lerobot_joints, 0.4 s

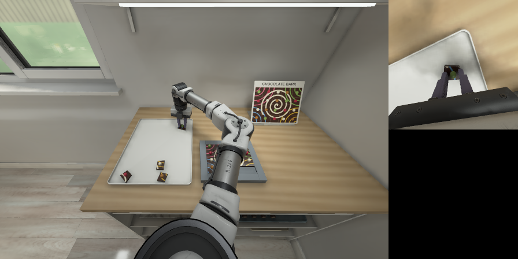R joints 38 93 -89 72 -87 91 -127, 862 -25 27, 0 1 -100, -33 -94 -1, 25. Torso joints 596. Base. Head -8 42. Camera 253 -12 535, 74 -10 -67, -14 -99 0
{"j1.pos": 38.5, "j2.pos": 93.4, "j3.pos": -89.4, "j4.pos": 71.9, "j5.pos": -86.6, "j6.pos": 91.4, "j7.pos": -127.3, "grip.pos": 23, "t1.pos": 596.5, "forward.pos": 0.0, "left.pos": 0.0, "turn_left.pos": 0.0, "pan.pos": -8.1, "tilt.pos": 42.0}

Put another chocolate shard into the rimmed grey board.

{"j1.pos": 38.5, "j2.pos": 93.4, "j3.pos": -89.4, "j4.pos": 72.0, "j5.pos": -86.6, "j6.pos": 91.4, "j7.pos": -127.3, "grip.pos": 8, "t1.pos": 596.5, "forward.pos": -0.2, "left.pos": 0.0, "turn_left.pos": 0.0, "pan.pos": -8.1, "tilt.pos": 42.0}
